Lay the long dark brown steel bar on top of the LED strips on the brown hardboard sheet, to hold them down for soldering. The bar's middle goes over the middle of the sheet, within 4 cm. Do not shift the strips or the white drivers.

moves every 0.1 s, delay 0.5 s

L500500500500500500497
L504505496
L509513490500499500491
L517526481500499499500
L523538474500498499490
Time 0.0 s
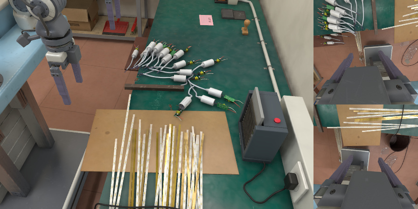C545 R443620387500600500487500401080e383513392 L460618481500600500487500401080e399514484

L526547470500497498500
L527553469500496498492
L527555470499496497500
L527557472499496497497
L528558476499496497500
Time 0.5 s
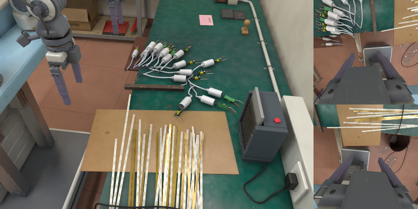C545 R443620387500600500487500401080e383513392 L465625476500600500488500401059e408516482

L529558479
L528552485500498498500
L524542490
L517527495
L509514498
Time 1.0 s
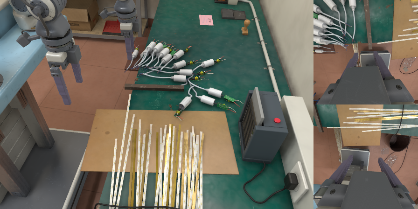C545 R443620387500600500487500401080e383513392 L477649463503600500494500400048e430527474

L504505499
hold
hold
hold
L506506500
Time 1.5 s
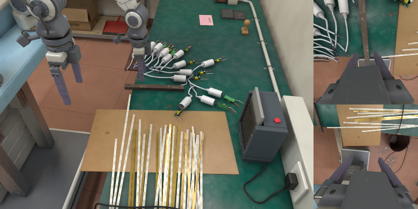C545 R443620387500600500487500401080e383513392 L486665459504600500496501400048e444540469

L513513500
L520522499
L523527499
L521529499
L518527499
L512521499
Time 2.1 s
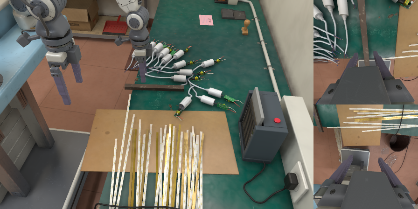C545 R443620387500600500487500401080e384513392 L488667459505600500496500400048e445542469

L508515500
L504509500
hold
L501501500
L500500500500500500460
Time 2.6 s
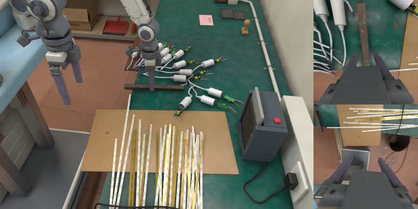C545 R443620387500600500487500401080e383513392 L496678459504600500496500400048e453553468

L500500500500500500460
L500500500500500500461
hold
L500499500
L500495500
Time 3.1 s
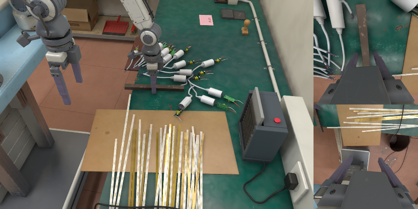C545 R443620387500600500487500401080e384513392 L497680459505600500496500400039e455555468

L500489500
L500478500
L501469500
L500463500
L500465500
L499475500
hold
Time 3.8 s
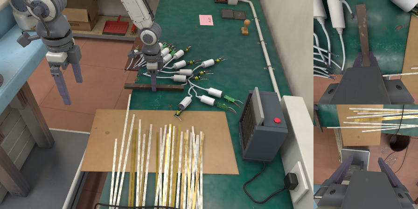C545 R443620387500600500487500401080e383513392 L497678459505600500496500400022e454554468

L500495500
hold
hold
L500498500
L500496495
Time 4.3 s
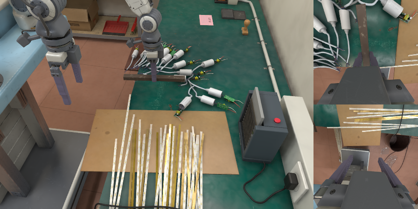C545 R443620387500600500487500401080e384513392 L497667459505600500496500400022e449546469

L501493485
L503491470
L504490455
L505492443499499500500
L505493436
L505496433
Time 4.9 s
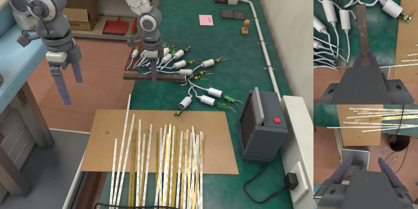C545 R443620387500600500487500401080e384513392 L497666457505600500496500400022e449546469

L505498433500499500500
L505501433
L506503433
L506507435
L505510438499499499500
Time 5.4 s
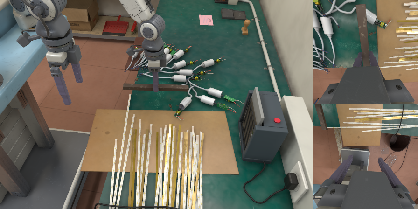C545 R443620387500600500487500401080e383513392 L500664435504600500497500400022e447550457

L504514446
L504517454
L504520467
L503522480
L501521490
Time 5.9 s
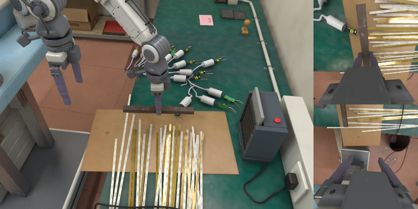C545 R443620387500600500487500401080e383513392 L502667407504600501498501400022e448564442

L501516497
L500510499
hold
hold
hold
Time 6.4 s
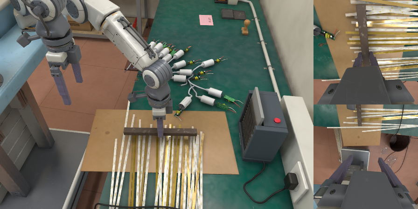C545 R443620387500600500487500401080e383513392 L503676393505600500499500400022e448581434

hold
hold
hold
hold
L500501501500500501526
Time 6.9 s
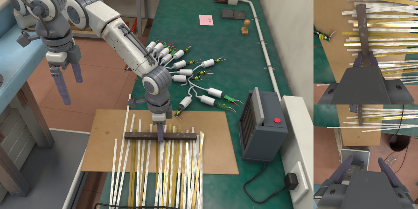C545 R443620387500600500487500401080e384513392 L503679393505600500499500400022e448583434

hold
hold
hold
L499497500
L499491500
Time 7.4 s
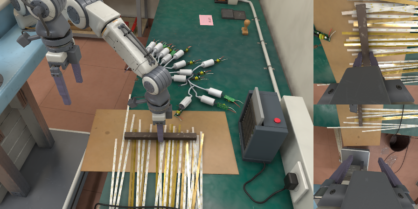C545 R443620387500600500487500401080e384513392 L503679393505600500499500400036e448583434

L498482501500500500504
L496471503
L493462506500500500513
L488453509
L483449513500500500512
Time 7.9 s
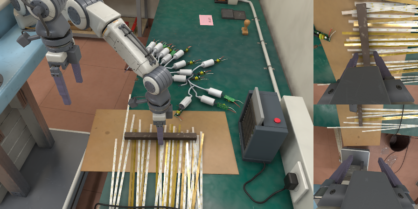C545 R443620387500600500487500401080e384513392 L503678393505600500499500400048e448583434

L478448517
L476452518501500501504
L478461517
L483472513
L490485508
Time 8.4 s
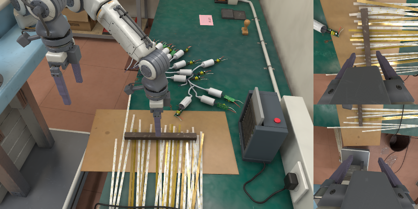C545 R443620387500600500487500401080e384513392 L500662396505600499499499400076e445566437

L496494504500500500500
L499499501
hold
hold
hold
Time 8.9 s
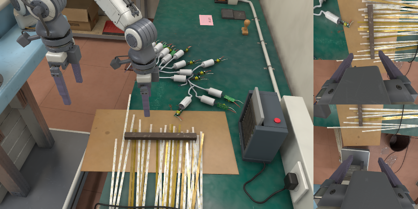C545 R443620387500600500487500401080e384513392 L492647402504600500499500400080e438549442

hold
hold
hold
hold
hold
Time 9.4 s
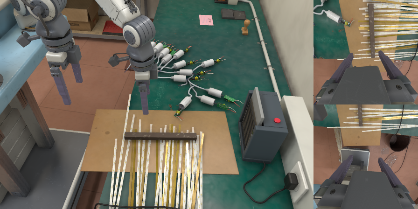C545 R443620387500600500487500401080e384513392 L491646402505600500499500400080e438548442

hold
hold
hold
hold
hold
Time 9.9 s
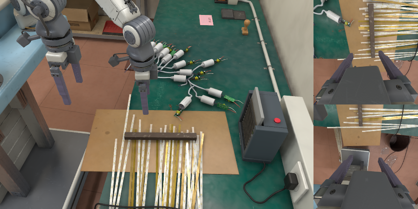C545 R443620387500600500487500401080e384513392 L491646402505600500499500400080e438548442

done
